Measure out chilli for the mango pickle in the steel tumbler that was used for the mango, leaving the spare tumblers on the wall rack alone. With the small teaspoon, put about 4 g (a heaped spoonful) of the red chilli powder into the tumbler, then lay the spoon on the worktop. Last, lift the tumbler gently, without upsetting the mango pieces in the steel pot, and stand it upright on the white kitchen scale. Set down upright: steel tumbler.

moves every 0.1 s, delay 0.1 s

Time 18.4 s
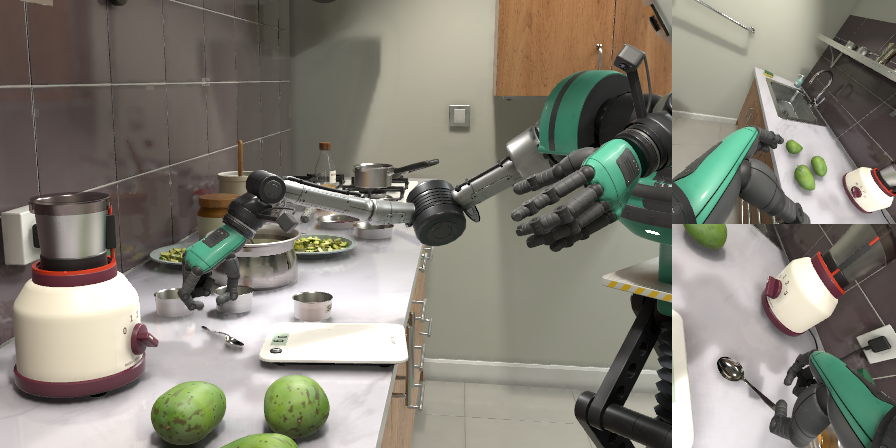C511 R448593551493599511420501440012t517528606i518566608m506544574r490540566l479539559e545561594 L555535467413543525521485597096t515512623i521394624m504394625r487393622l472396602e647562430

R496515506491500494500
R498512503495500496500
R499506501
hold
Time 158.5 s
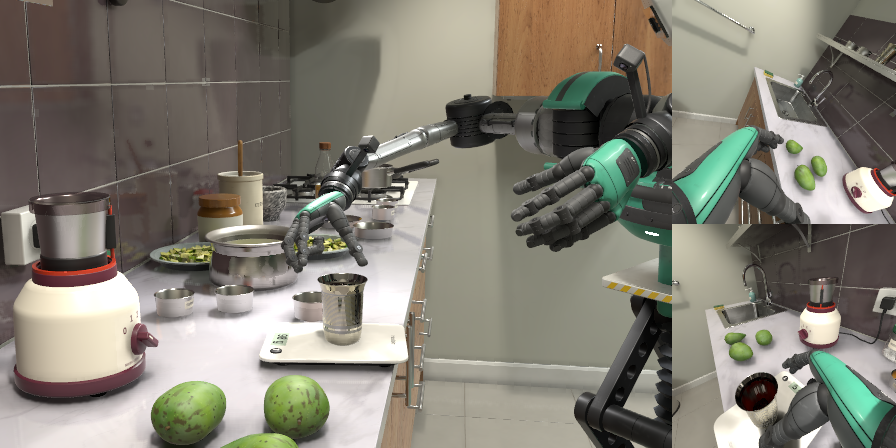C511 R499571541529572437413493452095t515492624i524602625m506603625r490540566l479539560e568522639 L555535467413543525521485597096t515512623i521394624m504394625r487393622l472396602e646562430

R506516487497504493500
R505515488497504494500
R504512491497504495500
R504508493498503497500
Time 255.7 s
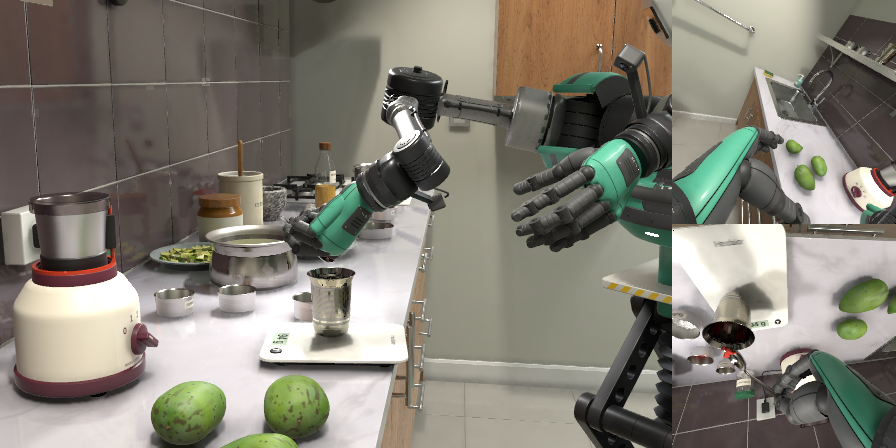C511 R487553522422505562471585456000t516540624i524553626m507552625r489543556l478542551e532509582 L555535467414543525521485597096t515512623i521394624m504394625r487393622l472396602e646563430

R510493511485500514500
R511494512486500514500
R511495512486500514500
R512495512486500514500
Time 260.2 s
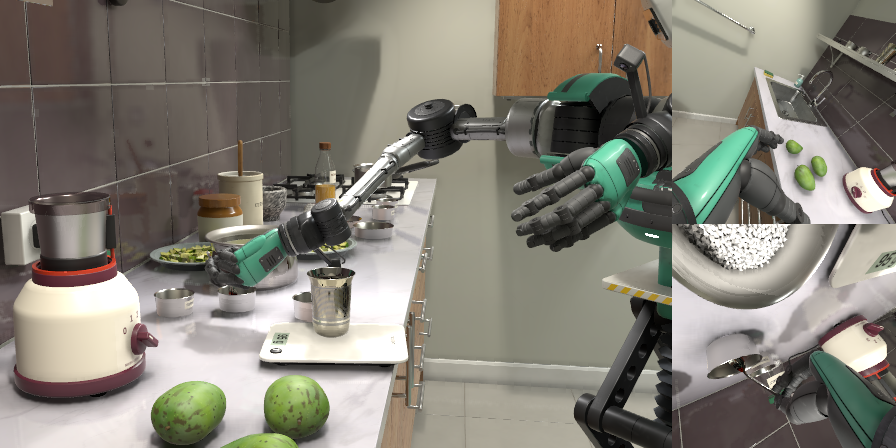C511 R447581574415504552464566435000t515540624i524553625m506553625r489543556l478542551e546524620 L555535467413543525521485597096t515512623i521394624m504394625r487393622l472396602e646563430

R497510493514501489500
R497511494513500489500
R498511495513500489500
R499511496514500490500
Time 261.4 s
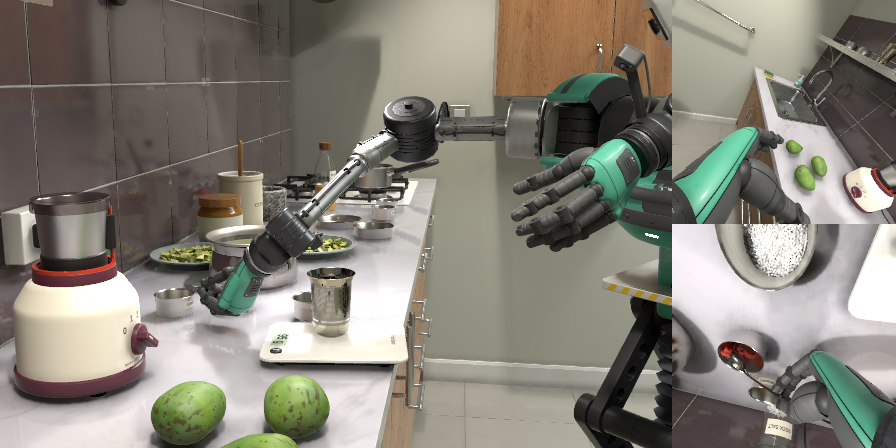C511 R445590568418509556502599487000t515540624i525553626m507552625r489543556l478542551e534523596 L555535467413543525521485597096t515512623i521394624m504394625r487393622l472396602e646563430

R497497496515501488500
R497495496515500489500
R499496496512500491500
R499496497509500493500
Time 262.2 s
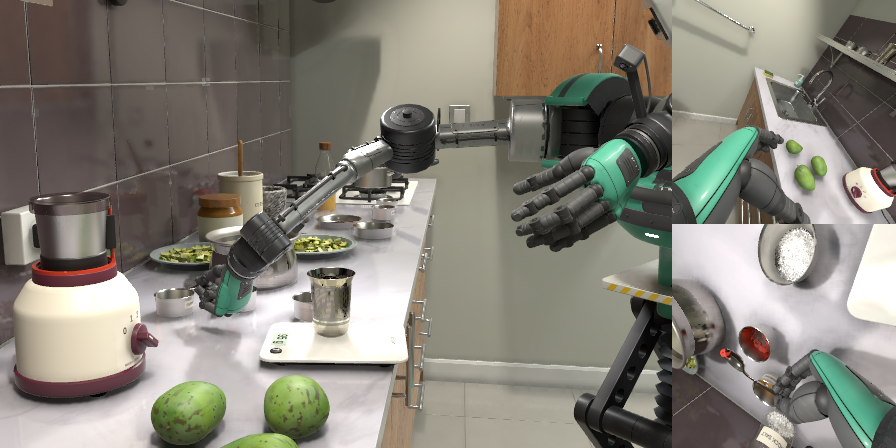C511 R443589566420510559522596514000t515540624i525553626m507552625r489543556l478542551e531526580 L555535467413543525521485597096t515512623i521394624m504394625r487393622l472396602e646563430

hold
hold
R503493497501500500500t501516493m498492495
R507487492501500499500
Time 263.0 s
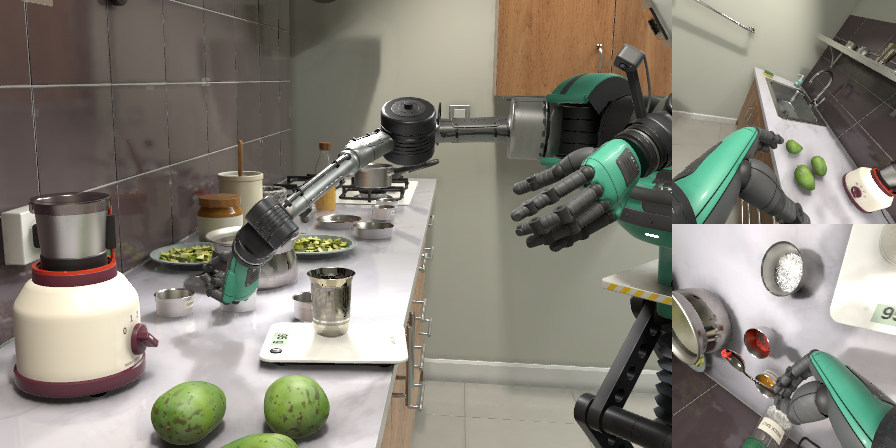C511 R448580560421510560525596516000t515540624i525553626m505552625r489543556l478542551e531523580 L555535467413543525521485597096t515512623i521394624m504394625r487393622l472396602e646563430

R524476469501502500500e500487489
R525480467500503500500t502516494i497492496m500493496e500488484
R526484465498503501500
R527487464498503502500
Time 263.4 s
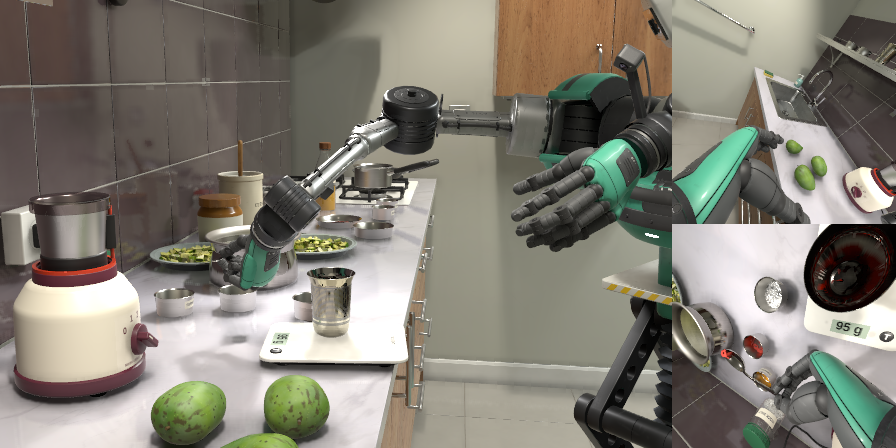C511 R458571548423510563526595516000t515540624i524553626m506552625r489543556l478542551e531518576 L555535467413543525521485597096t515512623i521394624m504394625r487393622l472396602e646563430

R527490463497503503500
R527492464496503504500
R527493465494502505500
R526493467493502506500e502493485
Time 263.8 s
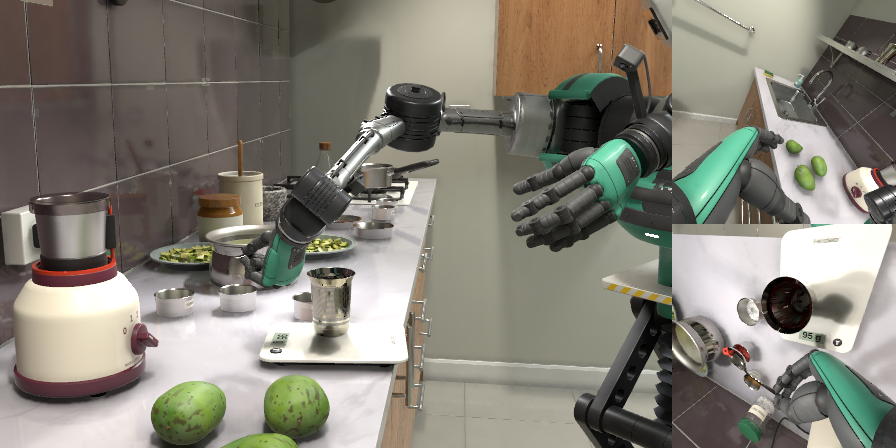C511 R470567533425510565522597510000t515540624i524553626m506552625r489543556l478542551e531516569 L555535467413543525521485597096t515512623i521394624m504394625r487393622l472396602e646563430

R523492470491502509500e502493489
R521491473489502511500
R518491479487501512500
R515490485485501513500
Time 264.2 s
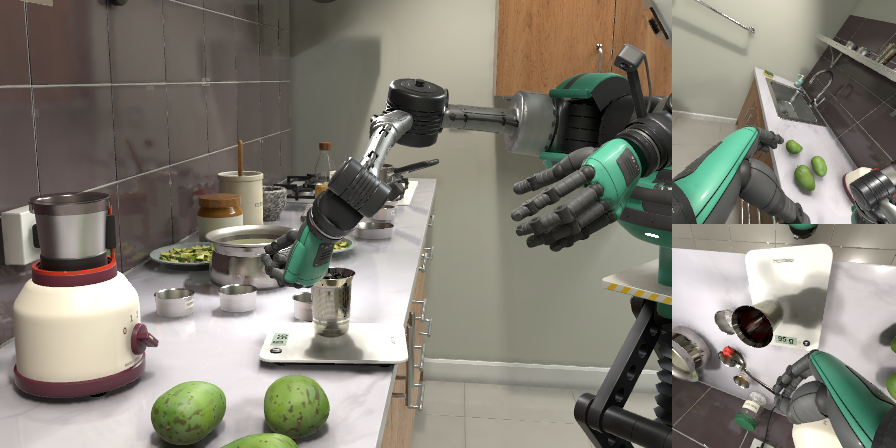C511 R479564522425510565510599496000t515541624i524553626m506552625r489543556l478542551e532514565 L555535467413543525521485597096t515512623i521394624m504394625r487393622l472396602e646563430

R512490493485501514500
R510489498485501514500
R508489503485500514500
R507488506485499514500
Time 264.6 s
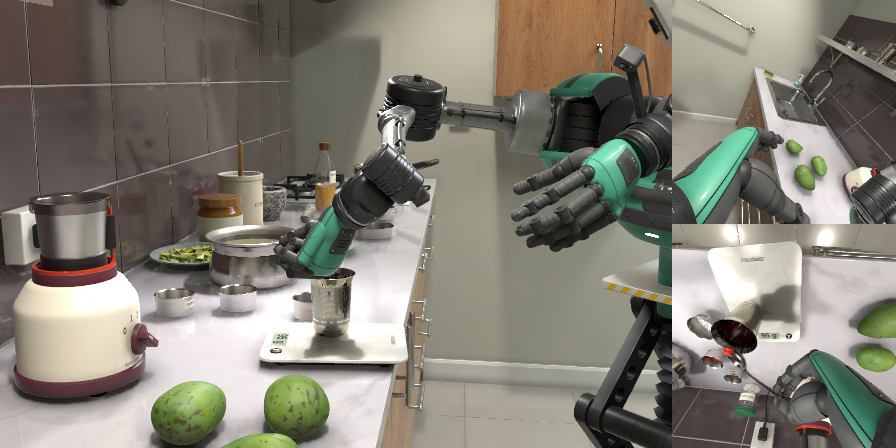C511 R484560519424509564491597475000t515541624i524553626m506552625r489543556l478542551e532512570 L555535467413543525521485597096t515512623i521394624m504394625r487393622l472396602e646563430

R507488507485500514500
R507488507485500514500e501495522
R507489507485500514500
R508490509486500514500
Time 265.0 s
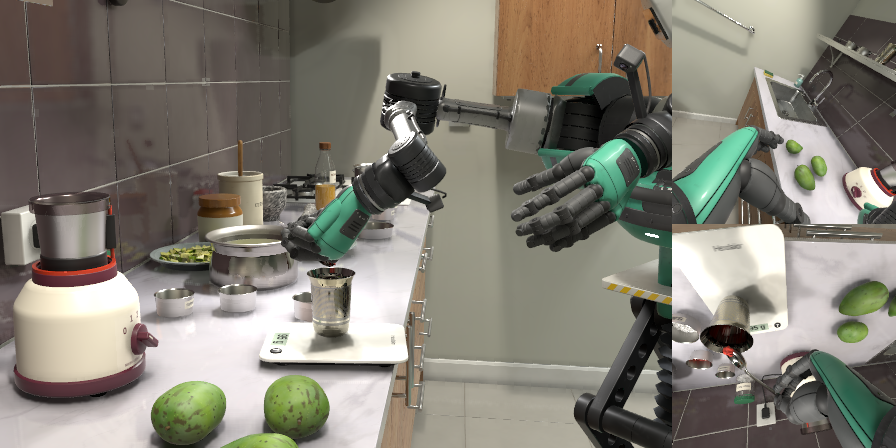C511 R486555522422508562473585455000t515541624i524553626m506552625r489543556l478542551e532511580 L555535467414543525521485597096t515512623i521394624m504394625r487393622l472396602e646563430

R509491510486500514500t500516494i498491497m500493497
R510493511485500514500
R511494512485500514500
R512495512485500514500
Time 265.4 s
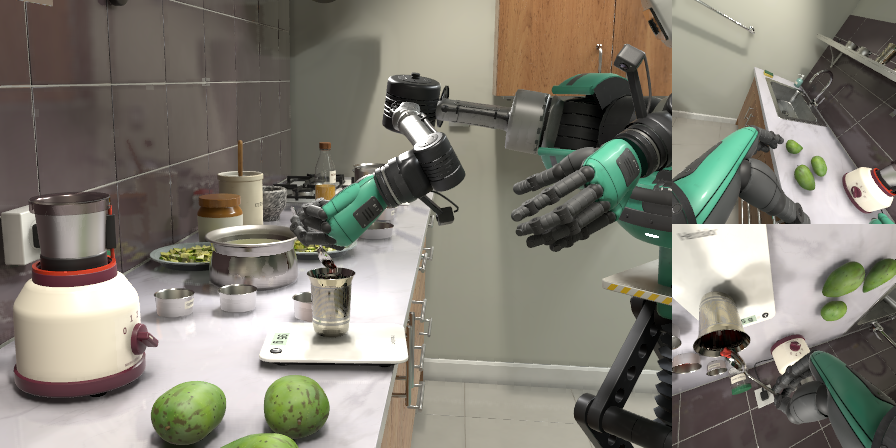C511 R490552526421506561458567439000t515541624i524553626m507553625r489543556l478542551e533512590 L555535467413543525521485597096t515512623i521394624m504394625r487393622l472396602e646563430

R512495512486500515500
R512495512486500515500
R511495512487500514500
R511496511488500512500e504502513
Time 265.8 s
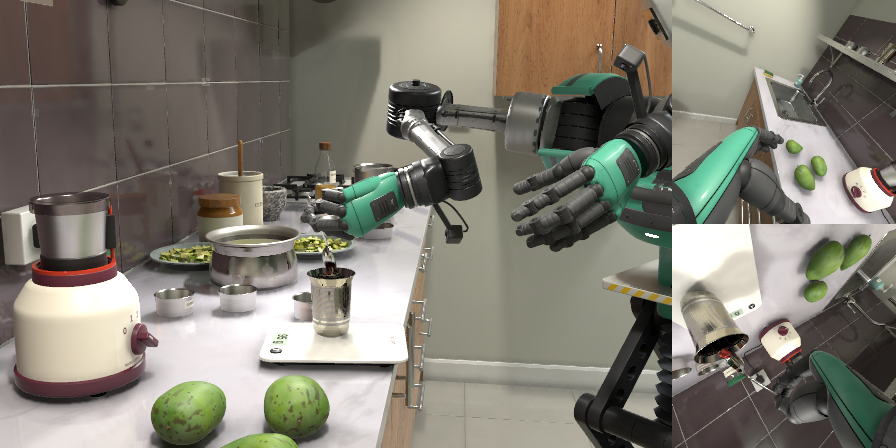C511 R495549531420503560446541426000t515540624i524552626m507553625r489543556l478542551e535515600 L555535467414543525521485597096t515512623i521394624m504394625r487393622l472396602e646563430

R509497508490500509500e504502508
R506497506493500507500 Le501499500
R503498503496500504500
hold
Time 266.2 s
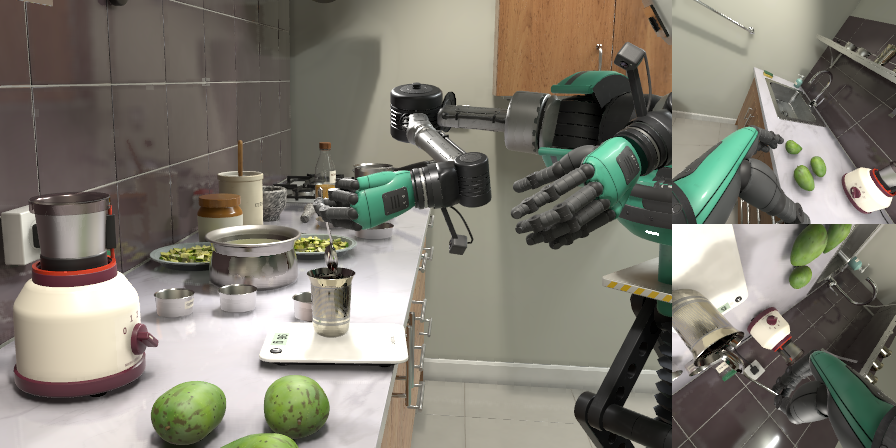C511 R497548534420501560443527422000t515540624i524552626m507553625r489543556l478542551e537516603 L555535467413543525521485597096t515512623i521394624m504394625r487393622l472396602e646562430

hold
hold
hold
Rt502516494m498491496
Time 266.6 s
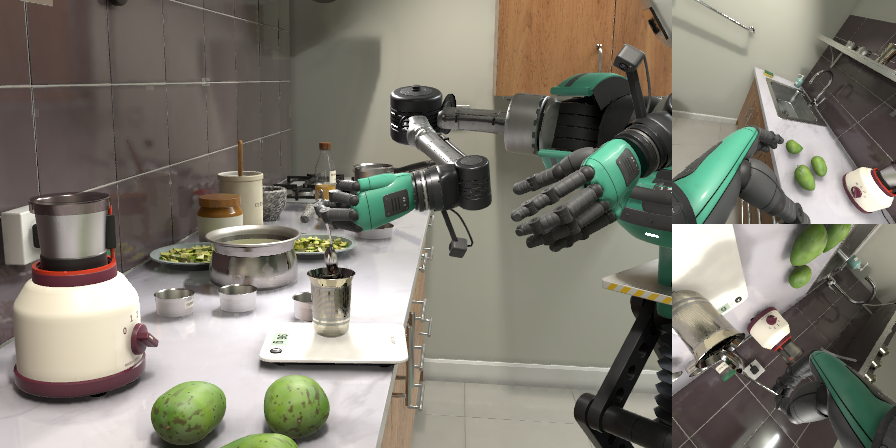C511 R497548534420501560443527422000t515540624i524552626m507553625r489543556l478542551e537517603 L555535467413543525521485597096t515512623i521394624m504394625r487393622l472396602e646563430

R499494502
R495485504
R487479511499500498500
R478478521499499496500
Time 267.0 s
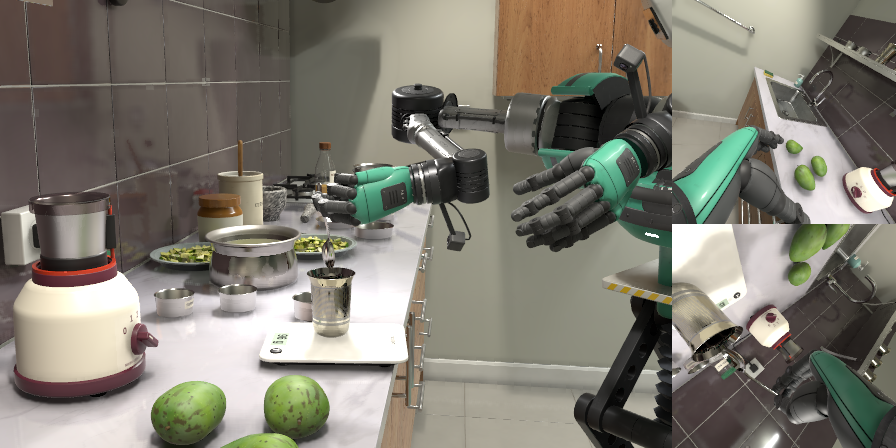C511 R496545535420501559443527422000t515540624i524552626m506552625r489543556l478542551e537516604 L555535467413543525521485597096t515512623i521394624m504394625r487393622l472396602e646563430

R469486531499498494500
R462496537498497493500
R458508539498497493500
R458515538498497493500
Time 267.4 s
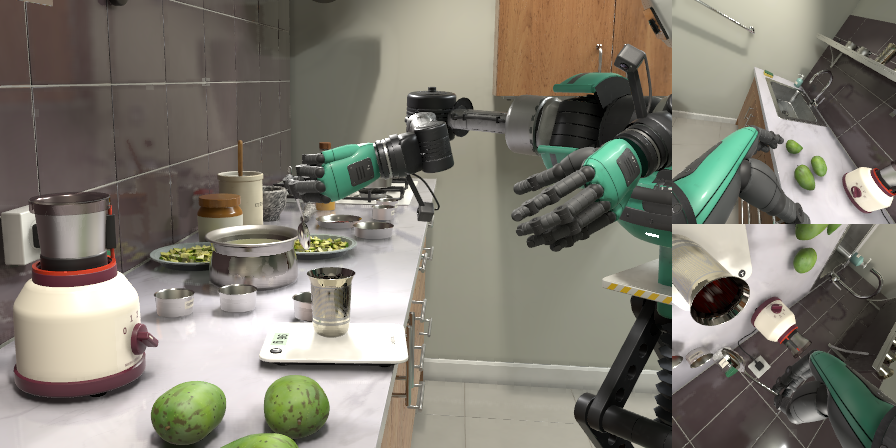C511 R483541547419509557447530420000t515540624i524552626m506552625r489543556l478542551e545518618 L555535467413543525521485597096t515512623i521394624m504394625r487393622l472396602e646563430

R459521537499497493500
R460523537498497493500
R460526537498497493500
R461528536498496493500
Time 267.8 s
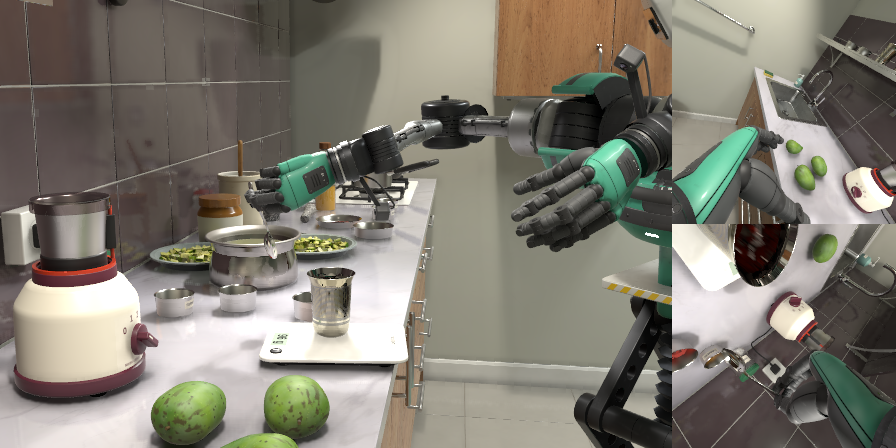C511 R466549561418519554453533418000t515540624i524552626m506552625r489543556l478542551e554522628 L555535467414543525521485597096t515512623i521394624m504394625r487393622l472396602e646563430

R463531534499497493500
R467533531499497494500
R474535524499498496500
R483535515499498497500
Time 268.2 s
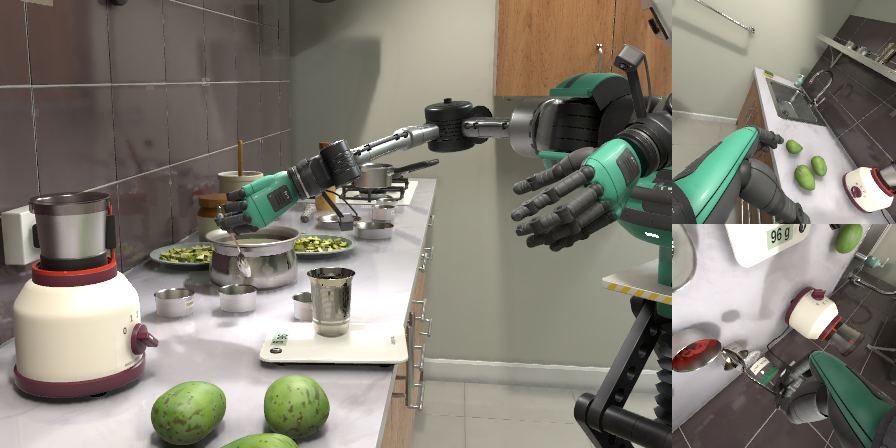C511 R452562574418526551459535416000t515540624i524552626m506552625r489543556l478542551e556524630 L555535467413543525521485597096t515512623i521394624m504394625r487393622l472396602e646563430

R491530507
R497522502
R500513500
hold
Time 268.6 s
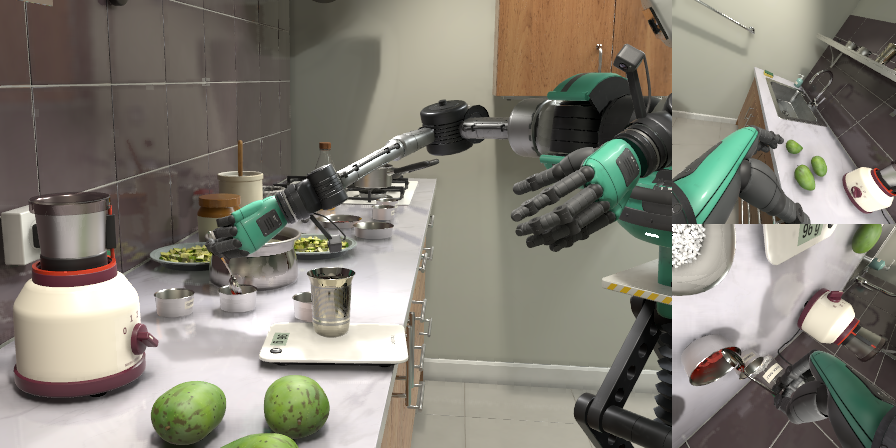C511 R448573577418529550461535415000t515540624i524552626m506552625r489543556l478542551e554524629 L555535467413543525521485597096t515512623i521394624m504394625r487393622l472396602e646563430

hold
hold
hold
hold
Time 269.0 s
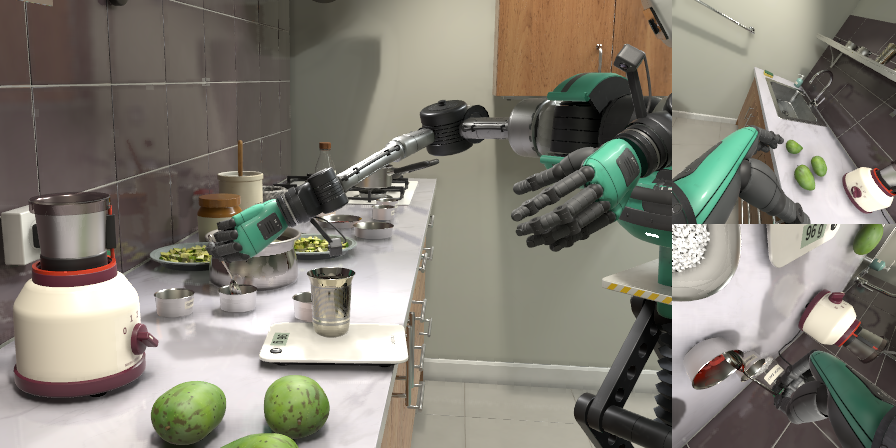C511 R448574577418528550461535415000t515540624i524552626m506552625r489543556l478542551e554524629 L555535467413543525521485597096t515512623i521394624m504394625r487393622l472396602e646563430

hold
hold
hold
hold
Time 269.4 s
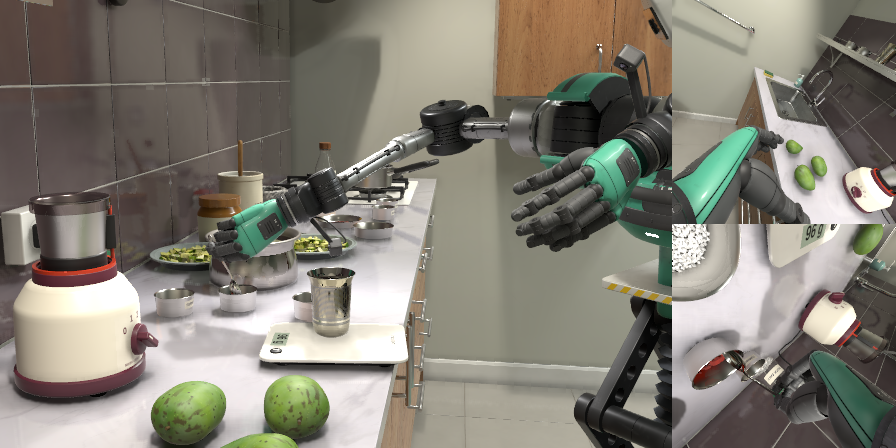C511 R448574577418529550461535415000t515540624i524552626m506552625r489543556l478542551e554524629 L555535467413543525521485597096t515512623i521394624m504394625r487393622l472396602e646563430

hold
R500502500
R500505500501500499500
R501508499502500498500
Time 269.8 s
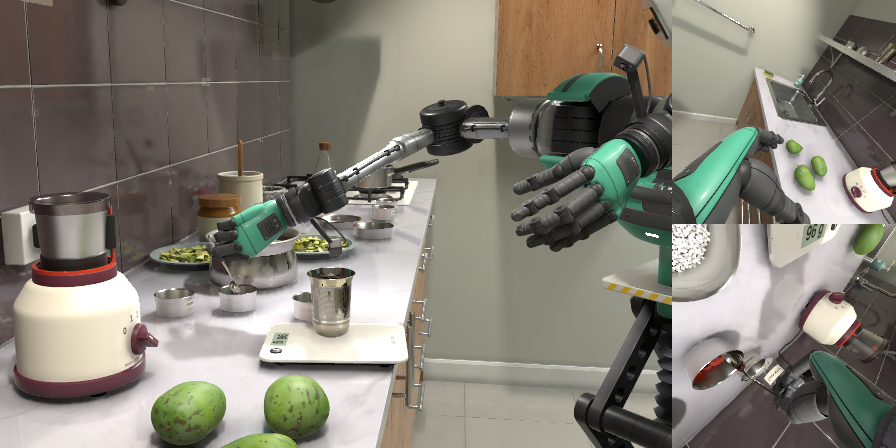C511 R448574577418529550461535415000t515540624i524552626m506552625r489543556l478542551e554524629 L555535467413543525521485597096t515512623i521394624m504394625r487393622l472396602e646563430

R501509497505500496500
R500510495509501494500
R499509493513502493500
R498509492516504493500
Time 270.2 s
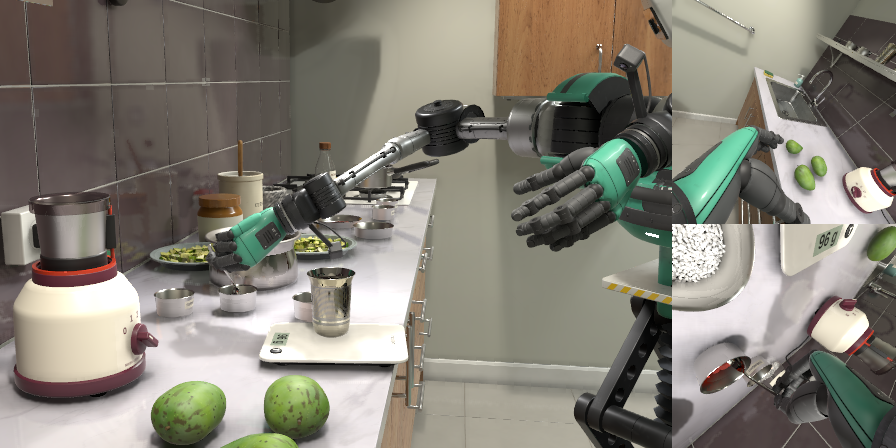C511 R448578576420529553463545419000t515540624i524552626m506552625r489543556l478542551e552524626 L555535467413543525521485597096t515512623i521394624m504394625r487393622l472396602e646563430

R498509492518504493500
R498509491518504493500
R498510492518503494500
R497510493517503494500
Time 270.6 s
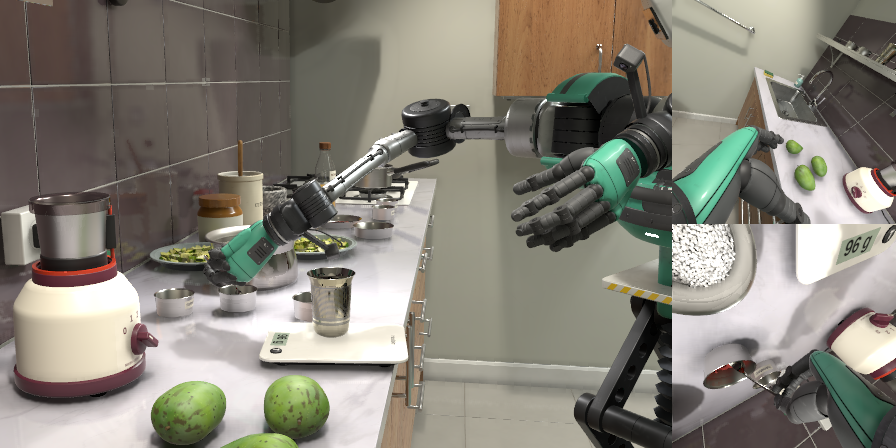C511 R448582573425522563464567435000t515540624i524552626m506552625r489543556l478542551e544524617 L555535467413543525521485597096t515512623i521394624m504394625r487393622l472396602e646563430

R497511494516503494500
R496510495515503493500
R495511496515503493500
R496510496514502492500e488500471
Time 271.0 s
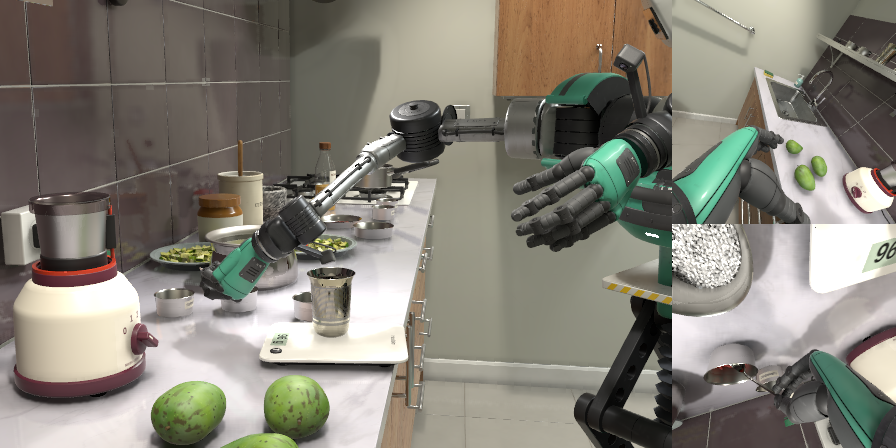C511 R446586571429513570469582453000t515540624i524552626m506552625r489543556l478542551e538524606 L555535467413543525521485597096t515512623i521394624m504394625r487393622l472396602e646563430

R497509495514501490500
R498505494513498488500
R499503492513495487500
R501500492513493487500t501516493i497491496m500492495
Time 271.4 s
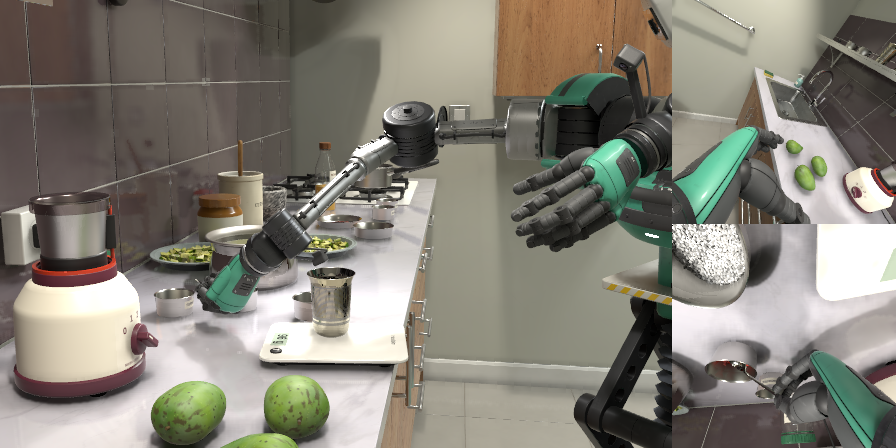C511 R445590569430509571482594470000t515540624i524552626m506552625r489543556l478542551e533525594 L555535467414543525521485597096t515512623i521394624m504394625r487393622l472396602e646563430

R502498492513493487500
R502497493513493486500
R502497492513492486500
R503497493514492487500
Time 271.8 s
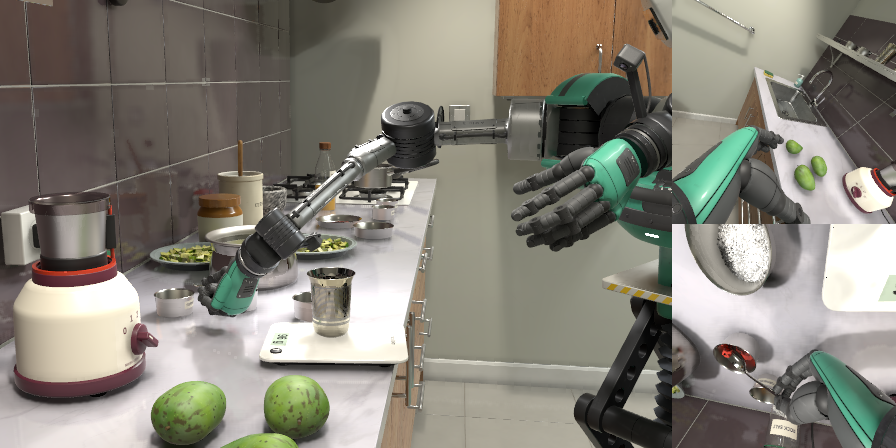C511 R446589566425510565502599487000t515540624i524552625m506552625r489543556l478542551e532525589 L555535467413543525521485597096t515512623i521394624m504394625r487393622l472396602e646563430

R503497494514492489500
R502497496512494491500
R502498497509496493500
R501499498505498496500t500516494m499493497
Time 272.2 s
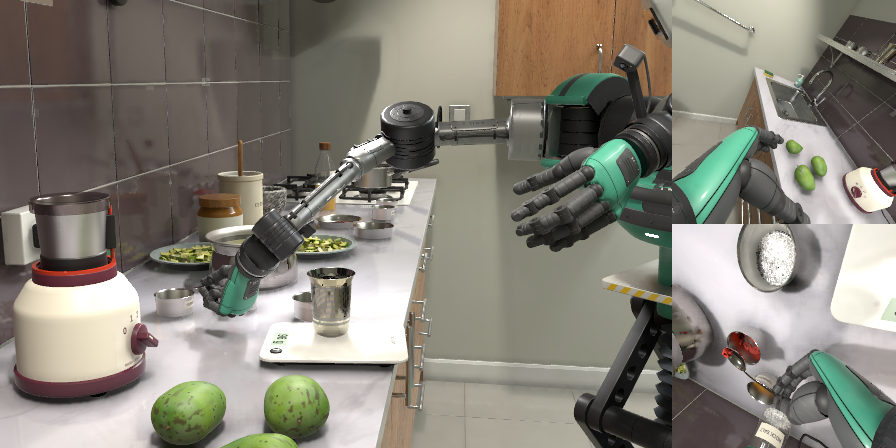C511 R446588563420510559517598506000t515540624i524552625m506552625r489543556l478542551e531525584 L555535467413543525521485597096t515512623i521394624m504394625r487393622l472396602e646563430

hold
R500500501
hold
hold
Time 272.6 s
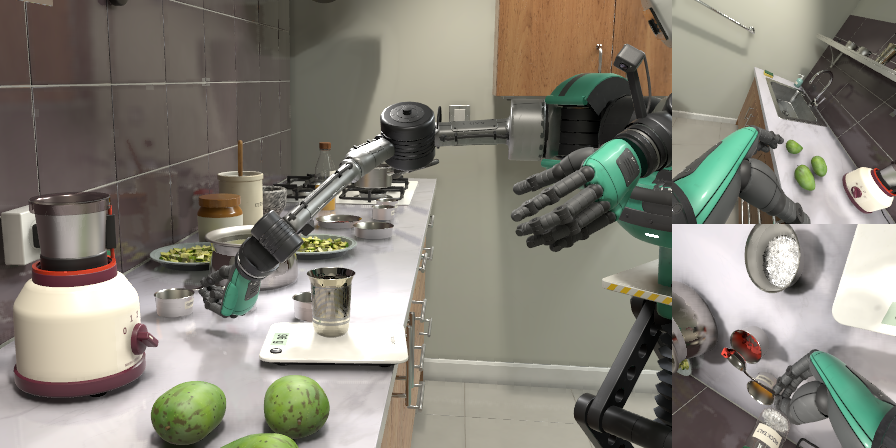C511 R446588563419510558519598509000t514540624i524552625m506552625r489543556l478542551e531525583 L555535467413543525521485597096t515512623i521394624m504394625r487393622l472396602e646563430

hold
hold
hold
hold
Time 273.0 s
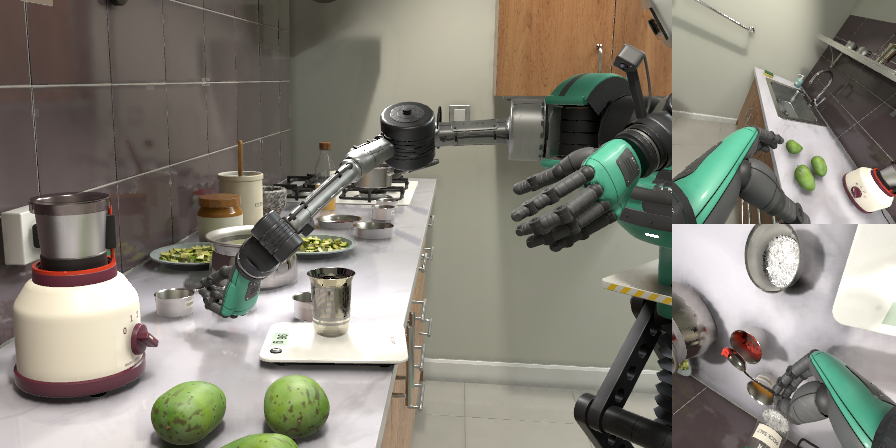C511 R446588563419510558519598509000t514540624i524552625m506552625r489543556l478542551e531525583 L555535467413543525521485597096t515512623i521394624m504394625r487393622l472396602e646563430

hold
hold
R503493496502500498500
R507487492503501496500
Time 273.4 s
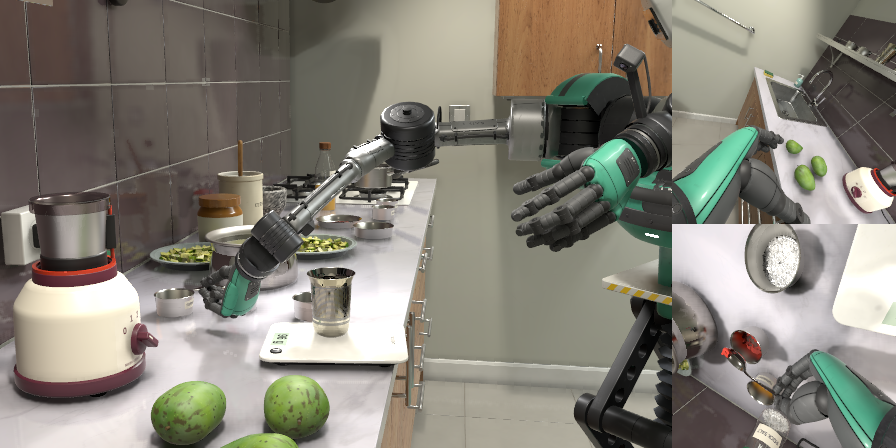C511 R446588563419510558519598509000t514540624i524552625m506552625r489543556l478542551e531525583 L555535467413543525521485597096t515512623i521394624m504394625r487393622l472396602e646563430

R511479486505501494500e499488490
R515476482505502494500
R519472476505502495500t501516494i498492497m500492495
R522473473503502497500
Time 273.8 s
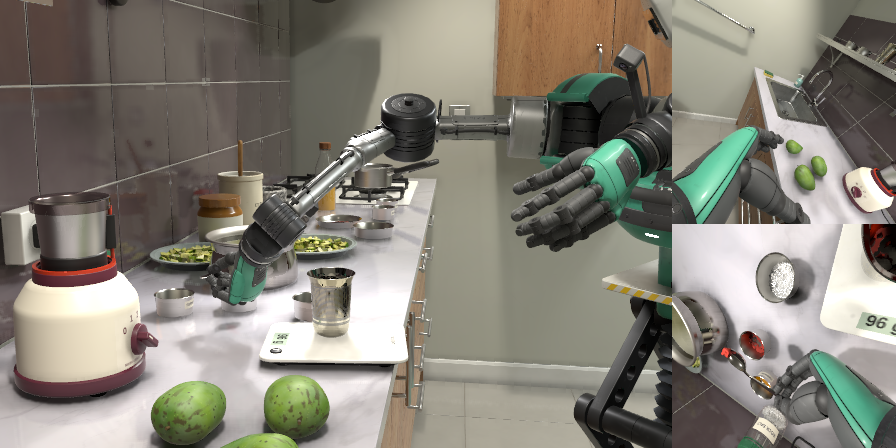C511 R451580557421512560526595515000t514540624i524552625m506552625r489543556l478542551e531521580 L555535467413543525521485597096t515512623i521394624m504394625r487393622l472396602e646563430

R523476470501502499500
R524480468500503500500
R525485466499503501500
R525487464498503503500e501493480
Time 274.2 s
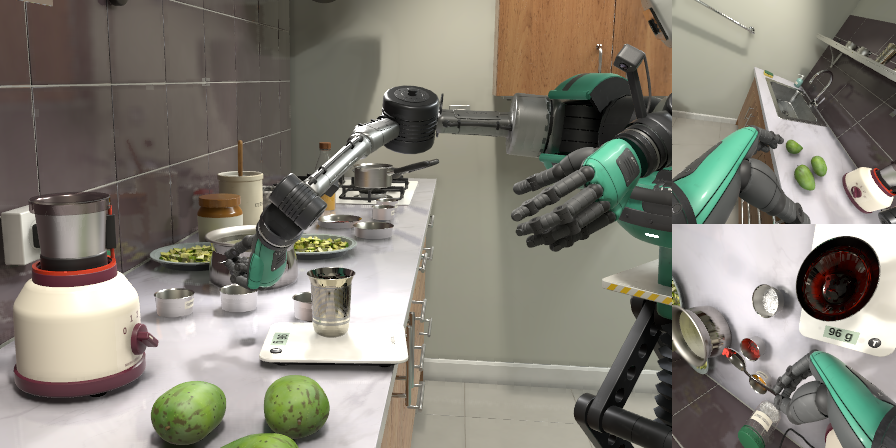C511 R461571545423513562529595516000t515540624i524553626m506552625r489543556l478542551e531517576 L555535467413543525521485597096t515512623i521394624m504394625r487393622l472396602e646563430

R526490464496503504500e501494480
R526491465495502504500e501495482
R525493467494502505500e502496486
R523493470492502507500
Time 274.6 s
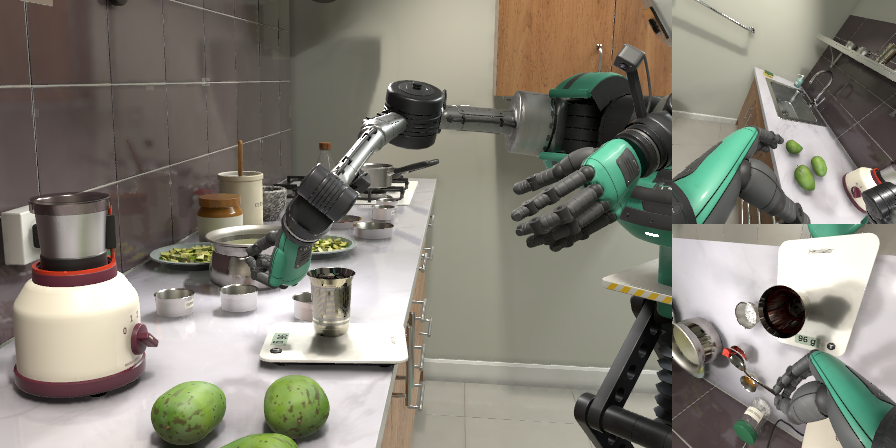C511 R472567531424513564524597510000t515540624i524553626m506552625r489543556l478542551e532515569 L555535467413543525521485597096t515512623i521394624m504394625r487393622l472396602e646563430

R520491473489502510500
R519491477487501512500
R516490483486501513500
R514490489486501513500
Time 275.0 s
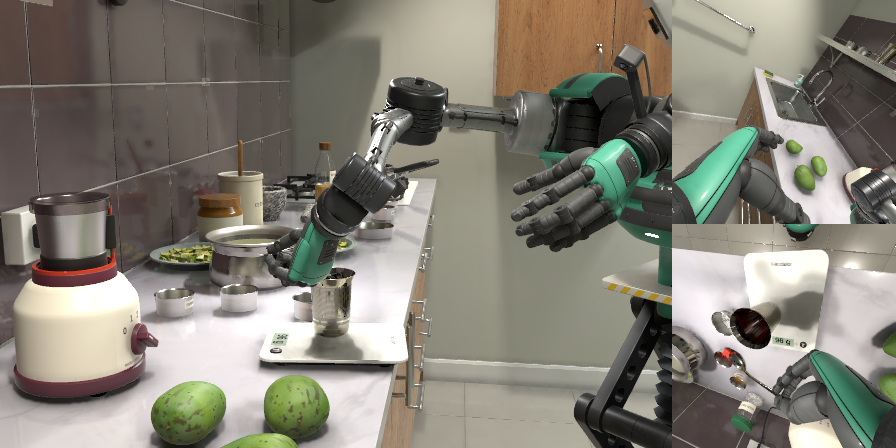C511 R481563520423512563508599491000t515540624i524553626m506552625r489543556l478542551e532513567 L555535467413543525521485597096t515512623i521394624m504394625r487393622l472396602e646563430

R510490496486501513500
R509490501485500514500
R507489505485500514500
R507489507485500514500t501516494m499493497e501494524
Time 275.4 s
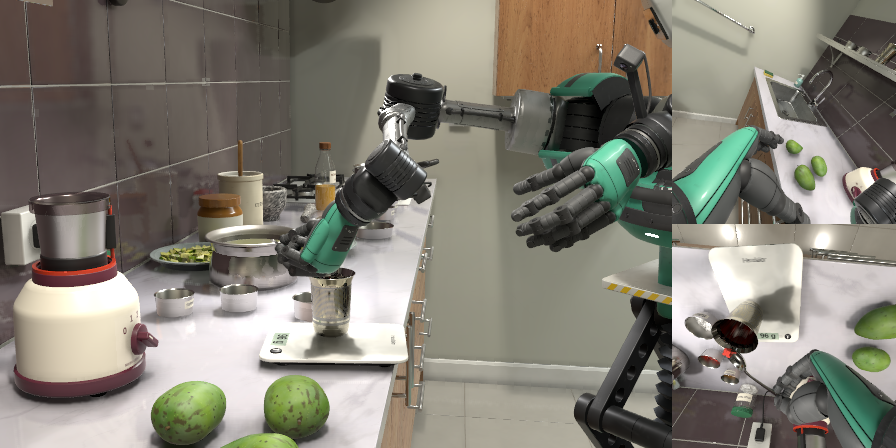C511 R484560519422511562492596473000t515540624i524553626m506552625r489543556l478542551e532512572 L555535467414543525521485597096t515512623i521394624m504394625r487393622l472396602e646563430

R506488507486500514500
R507488507486500514500
R507490507486499513500
R508491508486499514500
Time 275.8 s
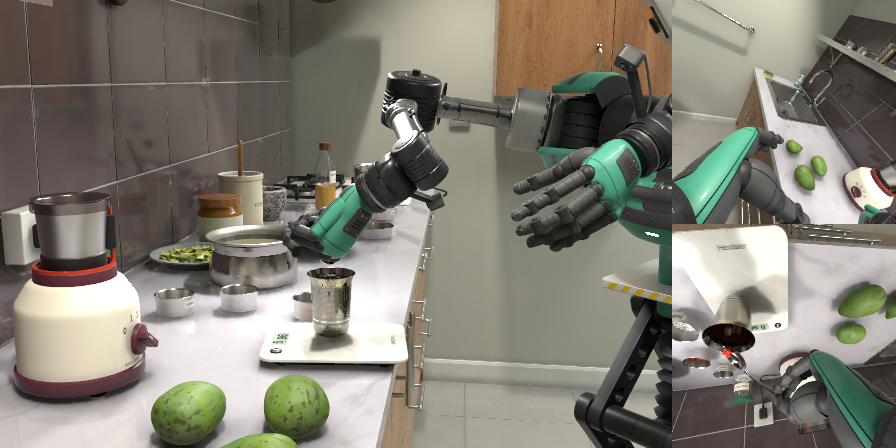C511 R487555522421508560474585455000t515540624i524553626m506552625r489543556l478542551e532510582 L555535467413543525521485597096t515512623i521394624m504394625r487393622l472396602e646563430

R509492510486500514500
R510493511486500514500
R511494512485500514500
R512495512485500514500
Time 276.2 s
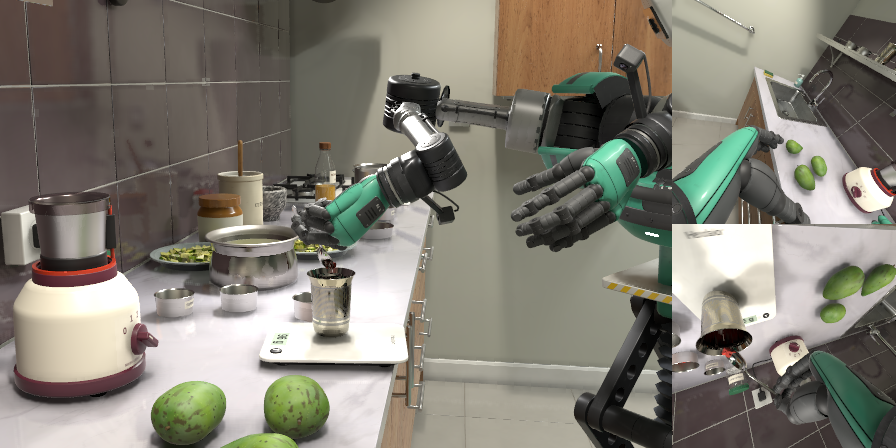C511 R491551526419505558458565436000t515540624i524553626m506552625r489543556l478542551e534512593 L555535467414543525521485597096t515512623i521394624m504394625r487393622l472396602e646563430

R512495512486500514500
R511495512486500513500
R511496511487500513500e504503514
R510496510488500512500
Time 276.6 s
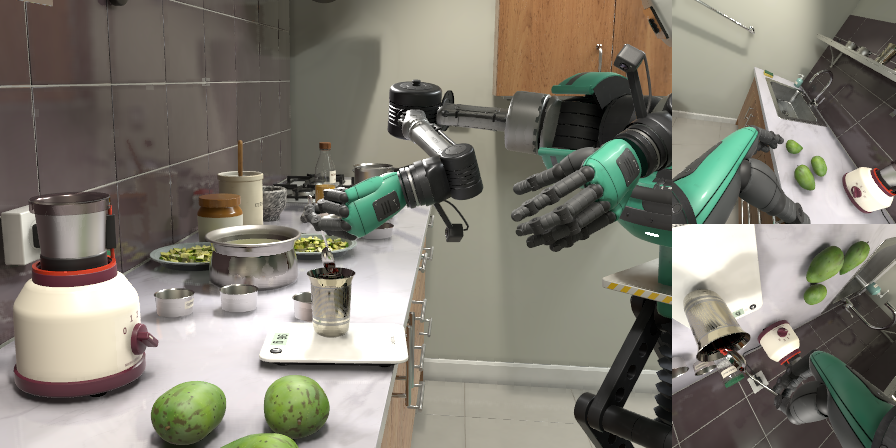C511 R495549531418503558450545426000t515540624i524553626m506552625r489543556l478542551e535515599 L555535467413543525521485597096t515512623i521394624m504394625r487393622l472396602e646563430

R508496508491500510500
R505496506493501507500
R503499503
R501500501499500501500
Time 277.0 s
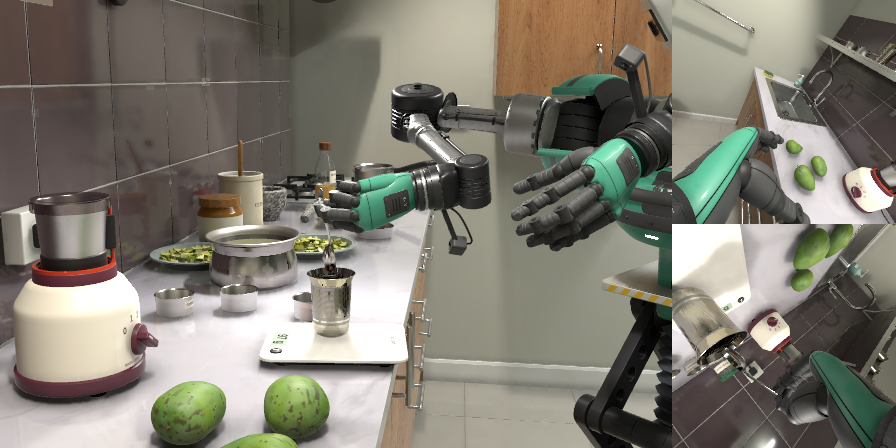C511 R497548534418500558445529422000t515540624i524553626m506552625r489543556l478542551e537516604 L555535467413543525521485597096t515512623i521394624m504394625r487393622l472396602e645563430

hold
Rm500492495
hold
hold
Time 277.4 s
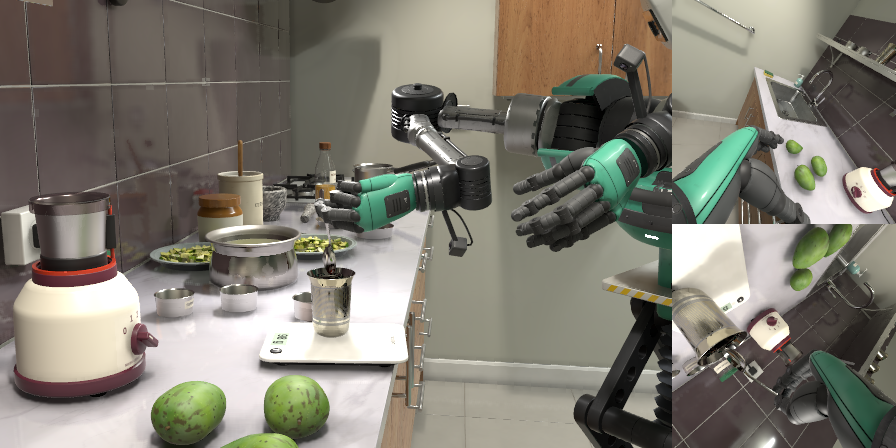C511 R497548534418500557445529422000t515540624i524553626m507552625r489543556l478542551e537516604 L555535467413543525521485597096t515512623i521394624m504394625r487393622l472396602e645563430

R498495502499501497500e502493502 Le506496500
R495490505497502494500
R493485511494503491500
R493488517493503487500
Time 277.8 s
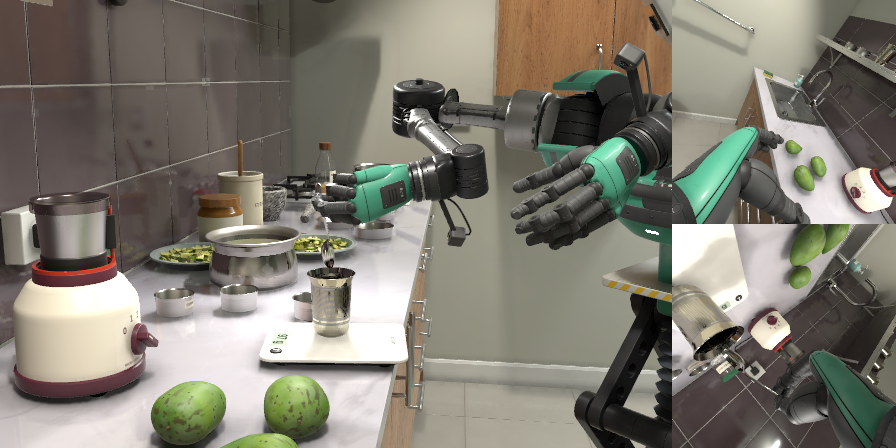C511 R496546536420508559445530422000t515540624i524552626m507552625r489543556l478542551e539514607 L555535467413543525521485597096t515512623i521394624m504394625r487393622l472396602e647562430

R493487523492503485500
R494491528491504484500
R496496532491504483500
R497500534491504483500
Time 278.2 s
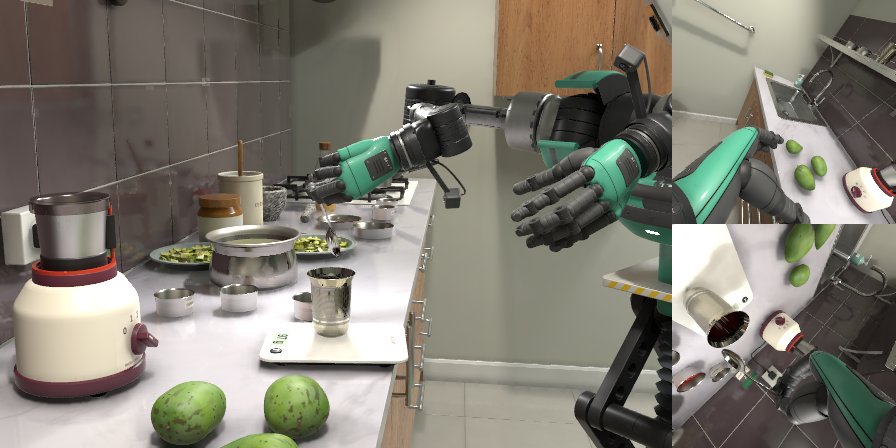C511 R494543545426528561448532421000t515540624i524552626m507552625r489543556l478542551e544515616 L555535467414543525521485597096t515512623i521394624m504394625r487393622l472396602e647562430

R498504535491504483500
R497508536491505483500
R497513537491505483500
R496517537491504483500
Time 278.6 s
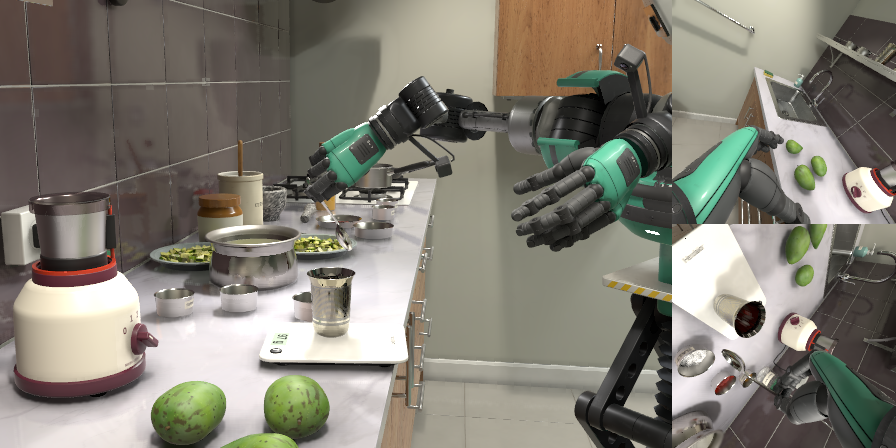C511 R493546559439552560451535420000t515540624i524552626m507552625r489543556l478542551e554519628 L555535467413543525521485597096t515512623i521394624m504394625r487393622l472396602e647562430

R496520537491504483500
R497522537491504483500
R497526537491505483500e521515512
R496529537491505483500
